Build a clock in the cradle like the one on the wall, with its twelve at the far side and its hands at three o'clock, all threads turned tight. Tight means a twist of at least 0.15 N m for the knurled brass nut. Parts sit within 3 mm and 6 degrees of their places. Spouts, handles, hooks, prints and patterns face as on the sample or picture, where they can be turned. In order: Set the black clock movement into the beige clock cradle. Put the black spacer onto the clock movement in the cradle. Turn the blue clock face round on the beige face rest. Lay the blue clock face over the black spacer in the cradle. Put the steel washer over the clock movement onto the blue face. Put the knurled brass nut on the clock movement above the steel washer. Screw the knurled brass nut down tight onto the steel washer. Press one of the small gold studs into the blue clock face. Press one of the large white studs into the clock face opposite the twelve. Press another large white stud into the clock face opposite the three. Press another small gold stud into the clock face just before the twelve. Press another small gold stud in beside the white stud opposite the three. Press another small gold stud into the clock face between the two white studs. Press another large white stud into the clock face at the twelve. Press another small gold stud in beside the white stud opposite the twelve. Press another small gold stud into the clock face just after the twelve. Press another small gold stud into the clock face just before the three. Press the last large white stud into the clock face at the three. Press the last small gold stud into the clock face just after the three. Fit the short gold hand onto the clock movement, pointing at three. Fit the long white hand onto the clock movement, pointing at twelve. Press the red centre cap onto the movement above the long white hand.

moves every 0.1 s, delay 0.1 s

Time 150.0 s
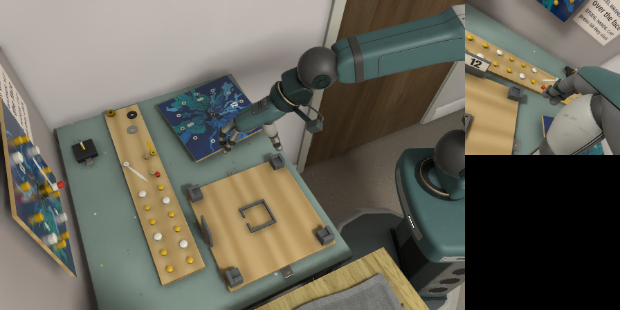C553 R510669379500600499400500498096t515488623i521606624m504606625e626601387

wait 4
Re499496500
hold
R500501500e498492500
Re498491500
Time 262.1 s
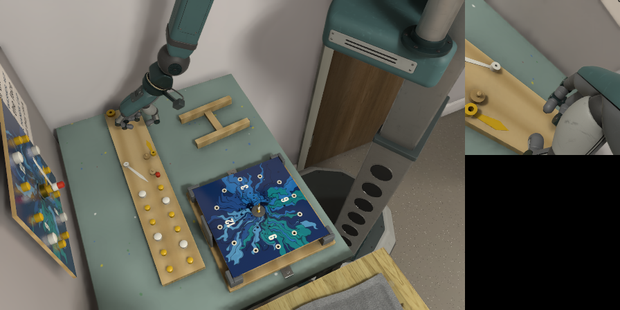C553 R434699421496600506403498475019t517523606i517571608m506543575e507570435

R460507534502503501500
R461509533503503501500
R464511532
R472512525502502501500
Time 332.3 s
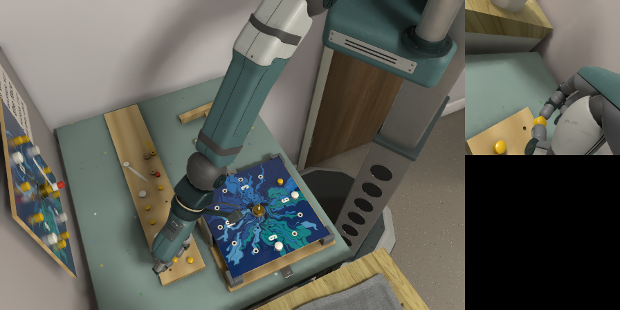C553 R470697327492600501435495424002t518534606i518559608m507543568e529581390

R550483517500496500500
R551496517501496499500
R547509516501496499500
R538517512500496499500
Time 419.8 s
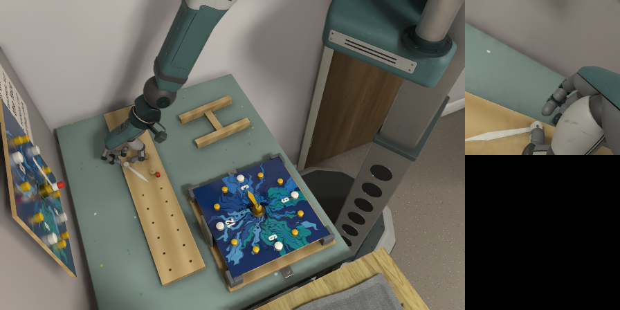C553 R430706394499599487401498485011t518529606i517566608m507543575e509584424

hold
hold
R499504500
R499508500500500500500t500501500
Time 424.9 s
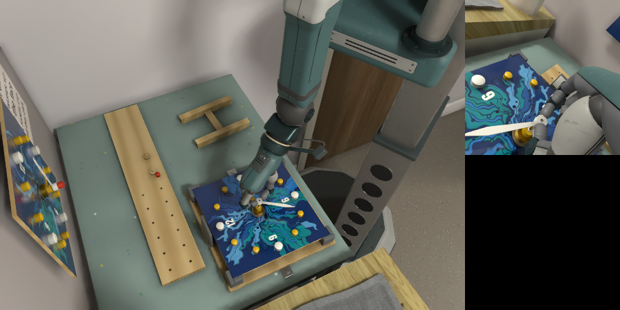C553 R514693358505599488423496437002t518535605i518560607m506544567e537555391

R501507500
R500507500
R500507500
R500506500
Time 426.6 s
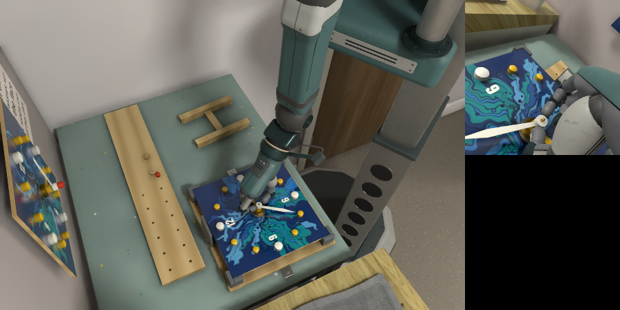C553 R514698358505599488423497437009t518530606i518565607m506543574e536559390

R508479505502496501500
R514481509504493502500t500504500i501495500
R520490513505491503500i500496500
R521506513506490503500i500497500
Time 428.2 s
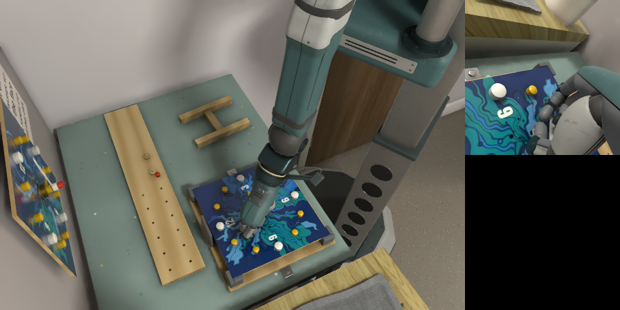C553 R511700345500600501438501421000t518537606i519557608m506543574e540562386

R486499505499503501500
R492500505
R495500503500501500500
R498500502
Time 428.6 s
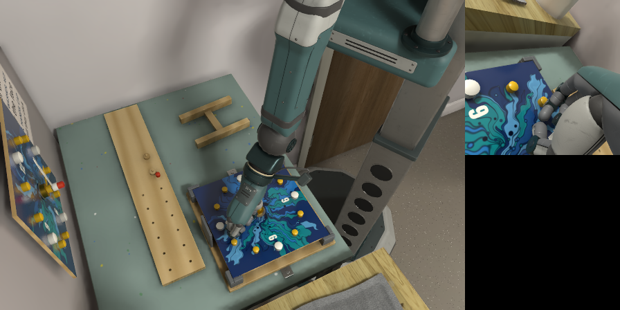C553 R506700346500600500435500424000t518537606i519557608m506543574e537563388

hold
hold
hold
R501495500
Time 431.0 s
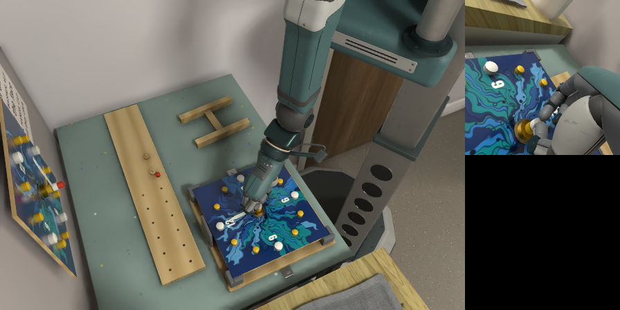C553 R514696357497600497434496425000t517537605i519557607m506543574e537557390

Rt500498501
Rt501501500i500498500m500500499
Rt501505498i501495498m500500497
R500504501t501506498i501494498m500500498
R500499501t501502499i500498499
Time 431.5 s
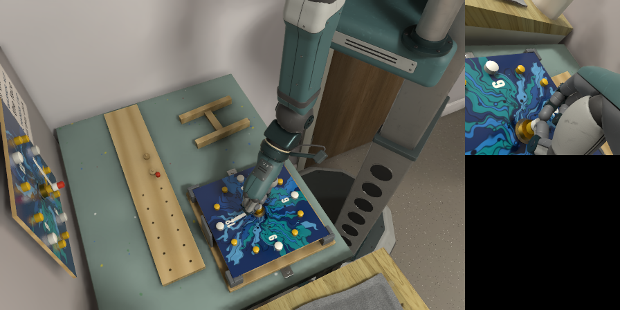C553 R514697357497600497434496425000t517538604i519555606m506543573e537558390

R500494501t500496502i499505501m500500501
R500491500t500491502i499509502m500500502
R500489500
R500492500i499505501
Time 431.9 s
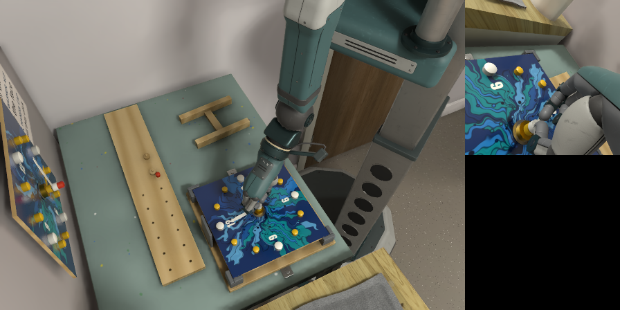C553 R514695357498600497434496425000t518536605i519558606m506543573e538555390

hold
R500499500
hold
hold
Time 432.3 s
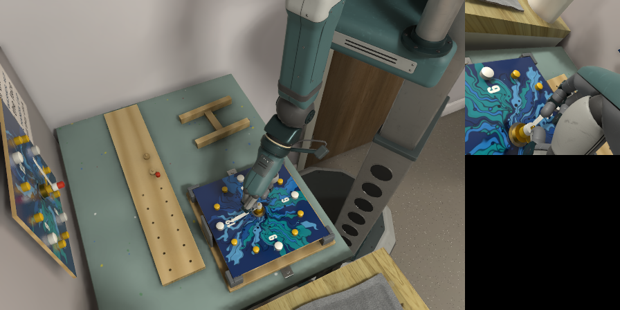C553 R514693357498600497434496425008t518531606i518563608m506543574e538554391

hold
R491494498497500503500t500496500i500504500
R481489494495501507500
R470489491492502510500
R463493489491502512500
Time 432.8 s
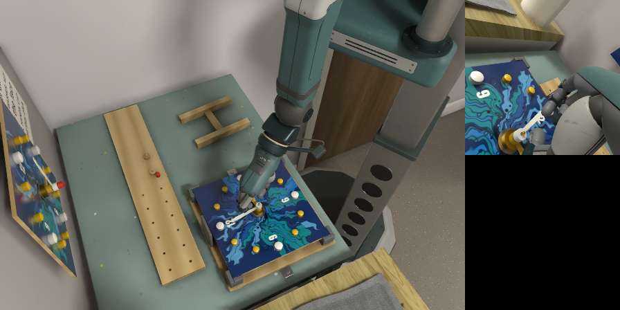C553 R510690356493600493434490425012t518528606i518566608m506543574e537553392

R468499490492502511500
R478504493494501508500
R489504497
R496502500499500502500
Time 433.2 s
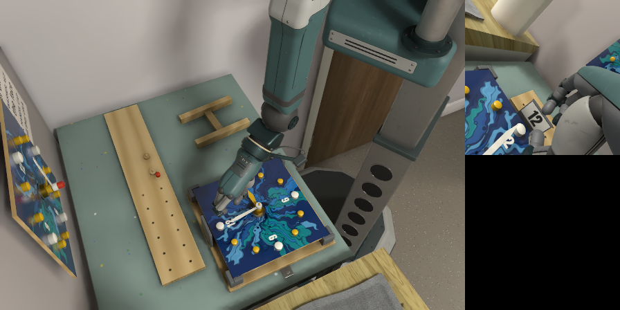C553 R497689351478596482435472429013t518527606i518567608m506543574e533559393

hold
hold
R500508500
R501516500
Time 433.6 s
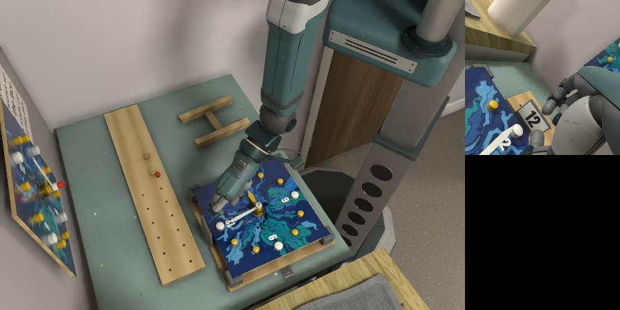C553 R495690351477595481436471429013t518527606i518567608m506543574e533560393

R500520500
R500520500
R501516499499500500500
R502511498498500501500
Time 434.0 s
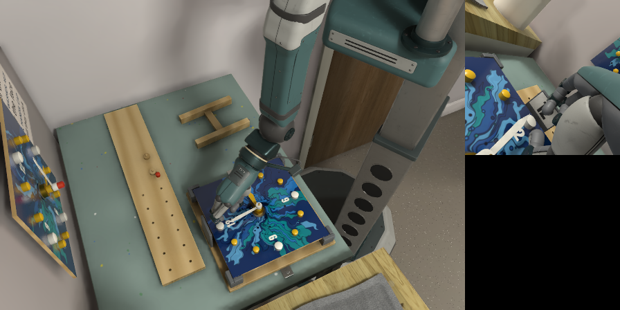C553 R495698351477596481436471429013t518527606i518567608m506543574e531568391

R503504495497499503500
R504500493495499504500
R504497492492499506500
R504496494489500508500
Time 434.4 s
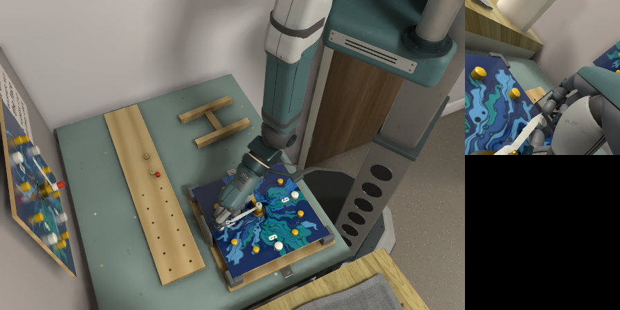C553 R496700349474594477437465430013t518527606i518567608m506543574e531573390

R503496497487501509500
R502496499487501509500
R501498500492501506500
hold
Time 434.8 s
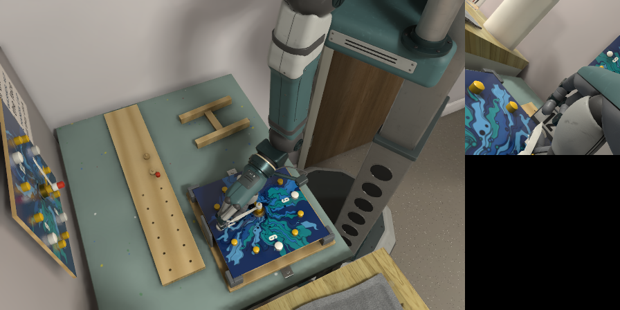C553 R497698346463584461442446438014t517526607i518567608m506543574e532580388

R500501500499500500500t501500500
hold
R500500500499500501500
R500499500494500504500t502500499
R501498501490501507500
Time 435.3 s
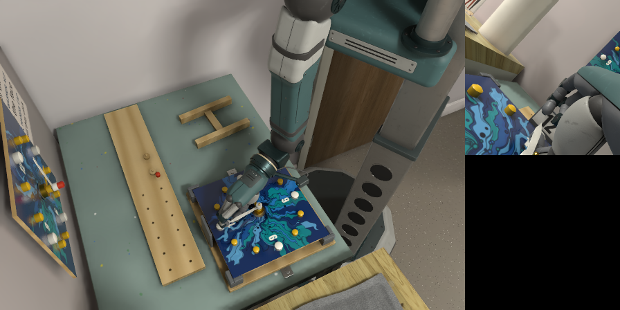C553 R497698346462583459443444440014t516526607i518567608m506543574e532582388

R501499501492501505500
hold
hold
Rt504501498
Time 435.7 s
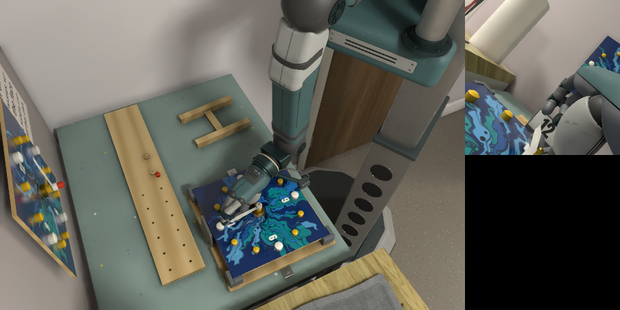C553 R498696346457576451446435446015t515526607i518567608m506543574e531587388

R499501500498500501500
R500500501496500504500
R500499501494500506500
R500500501495500504500t505501498
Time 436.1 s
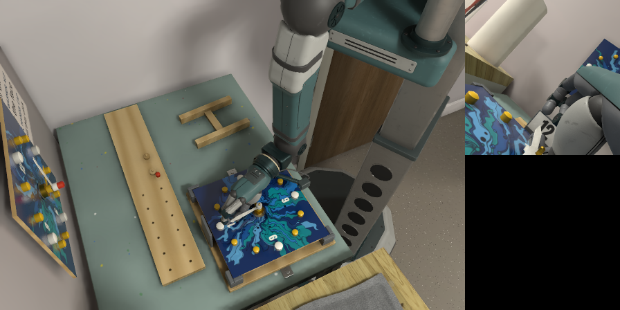C553 R498696346454573449449432448015t516526607i518567608m506543574e532588388

R499501501497500502500
Rt505502497
hold
Rt505502497
R499500501496500503500
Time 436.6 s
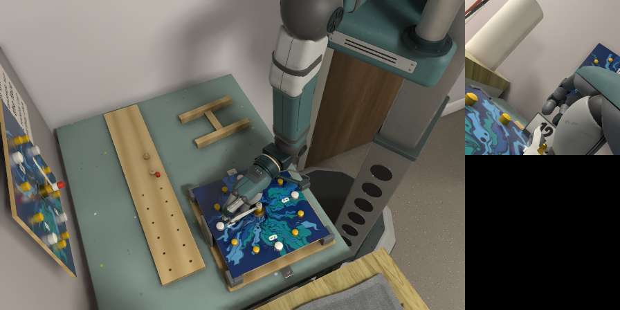C553 R498696346453571447450429450014t516526607i518567608m506543574e532590388

R499499501494500505500t506502497
R499500501
hold
R499500502499500501500t501501499
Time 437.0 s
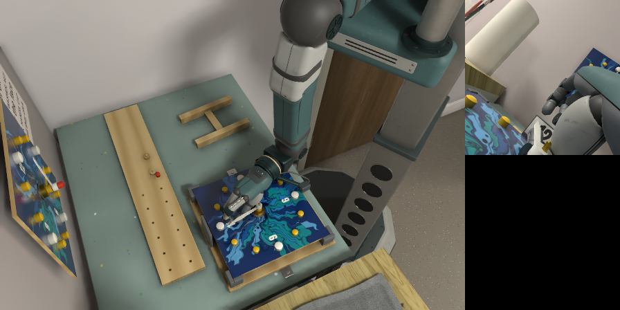C553 R498695346450566444453425453013t520527605i518567608m506543574e532593388

hold
Rt499500499
R499500502t499500500
R498500504499501500500t498499500
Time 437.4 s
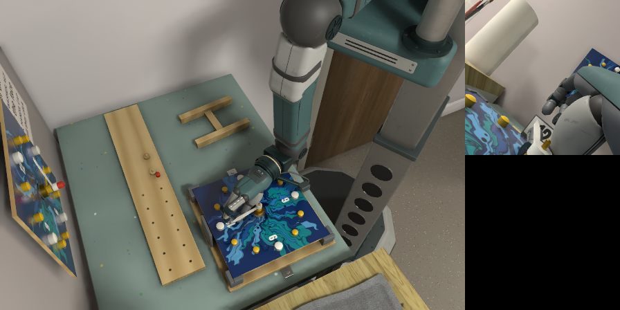C553 R498695346450566444453425454013t521527605i518567608m506543574e532594388

R498500505t497499500
R498500505500501501500t496499500
R499500504t496499500
R499500504t496499500
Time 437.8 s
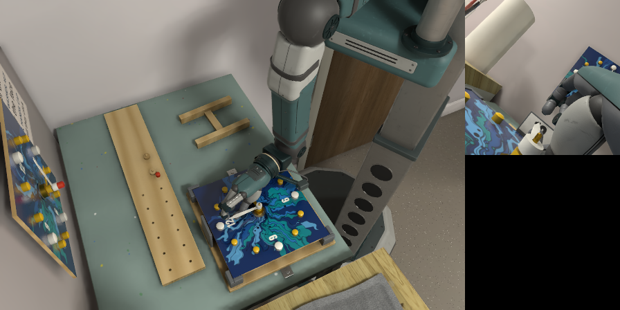C553 R497695348449565444453424455013t520527606i518567608m506543574e531594389

R499500503500500500500
R500500501500500500500t497499500
Rt497499500
hold
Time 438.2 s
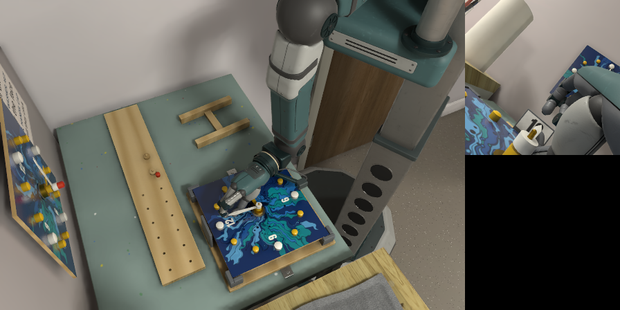C553 R496695349448565445452424455014t517526606i518567608m506543574e530594389

hold
R501501499501500500500
R501501497502499498500
R501501497504499496500
R500502498505500494500t500499501
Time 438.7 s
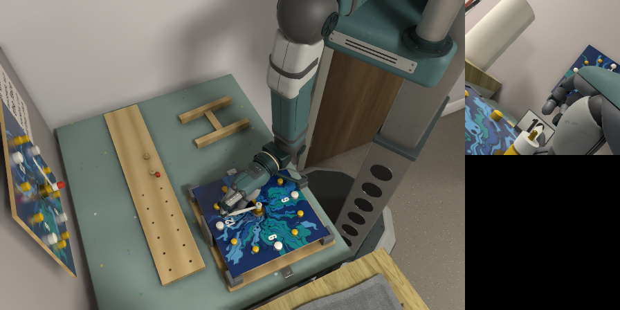C553 R496695349449567446451426454014t516526606i518567608m506543574e530592389

R499502499506500494500
R499502499508500494500
R499502499508499494500t501499500
R500503499508499494500t501500500
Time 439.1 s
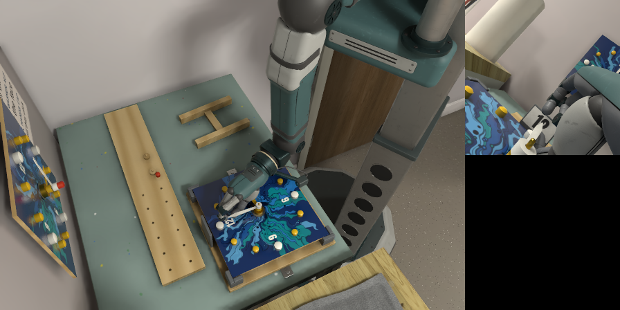C553 R496696348456576453446435447014t516526607i518567608m506543574e530586389

R500503499508499494500
R499502499508499494500t501500500
R499502499508499495500
R499502499508499495500
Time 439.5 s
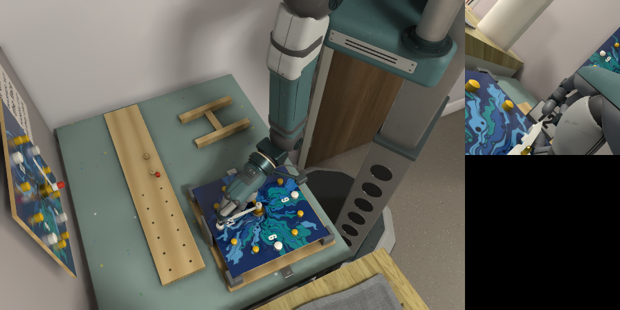C553 R497698348463585462441447439014t517526607i518567608m506543574e531580389

R500502500
R500500500502500499500
hold
hold
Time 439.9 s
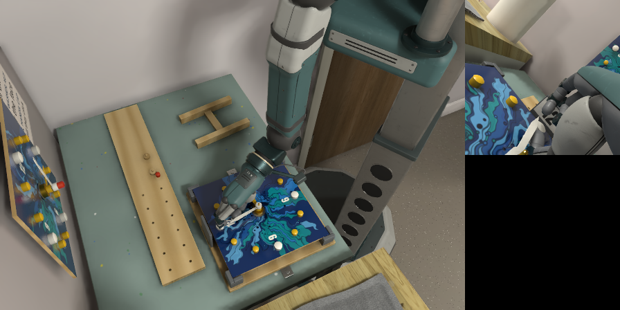C553 R496699348467589468440455435014t517526607i518567608m506543574e531577389

R501502498504499497500
R501504496507499494500
R501501495503499497500
R502498496496500503500
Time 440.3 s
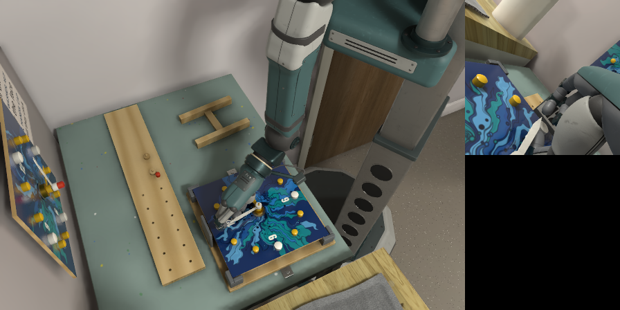C553 R497700347472592473438461432014t517526607i518567608m506543574e532574389

R502497497490500507500
R502496499486501509500
R502496500485501510500
R502497501486501509500
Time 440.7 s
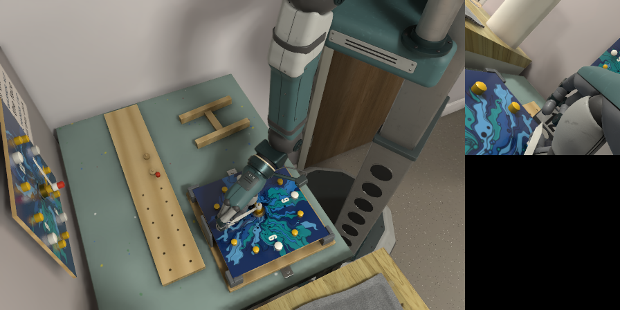C553 R497698346465586462442448437014t516526607i518567608m506543574e532580388

R501499501491501506500t502501499
hold
Rt503501498
R499501499499500501500
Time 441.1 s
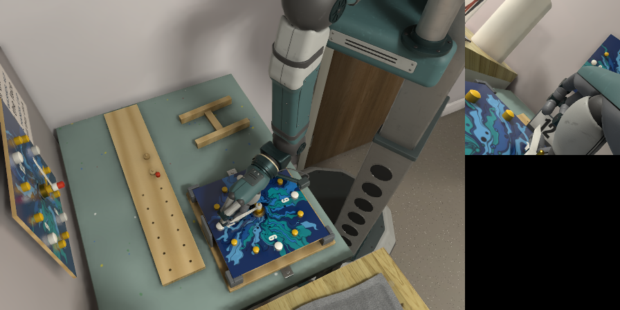C553 R498697346458577453446437445015t516526608i518567608m506543574e532586388

hold
R500500500495500504500t503501498
R501499501492500507500
R500499501494500505500t504502497
hold
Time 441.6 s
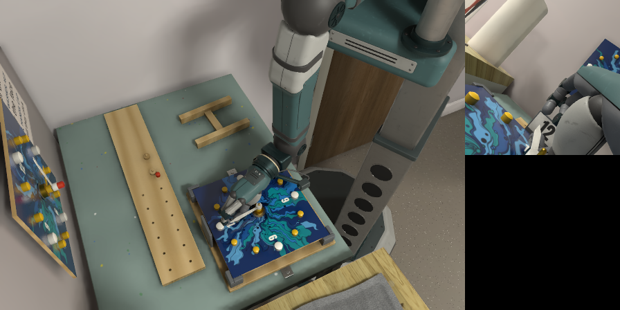C553 R498696346454573449449431448015t516526607i518567608m506543574e532589388

hold
hold
R500500501495500504500
R500499501493500506500t504502496
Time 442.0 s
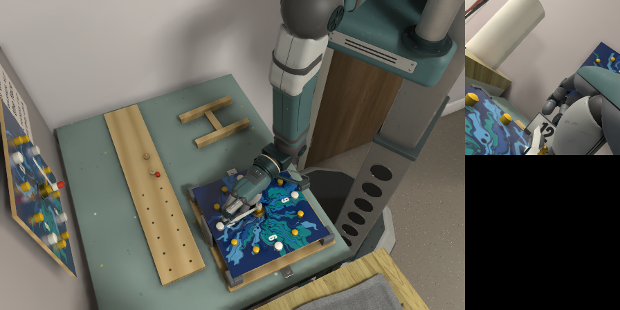C553 R498696346453571447450430449015t516526607i518567608m506543574e532589388

hold
Rt501500499
R499500502499500501500t499499501
R499500501499500501500
